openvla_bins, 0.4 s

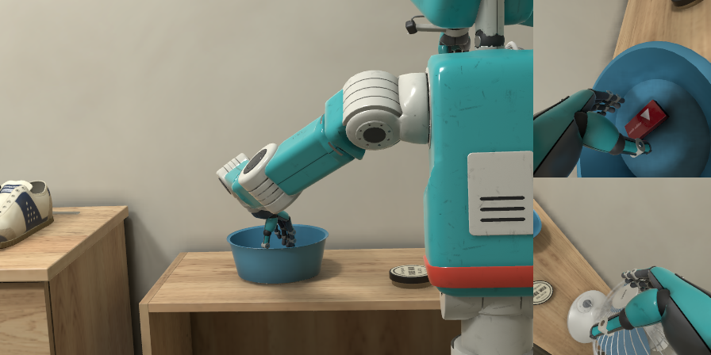R 294 -157 1445, 5 98 17, 11 -18 98, 63, tips 10 -8 81, 14 69 82, 3 70 83, -8 70 80, -19 69 68. L 22 126 1596, 5 98 17, -70 15 -70, 56, tips 10 2 82, 14 -63 83, 3 -64 83, -8 -64 80, -19 -64 70. Camera 451, -5 -98 -17

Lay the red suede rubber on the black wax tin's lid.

128 128 128 128 128 128 255 128 128 128 128 128 128 128 128 128 128 128 128 128 128 128 129 137 130 128 137 129 224 128 128 128 128 128 128 128 128 128 128 128 128 128 128 128
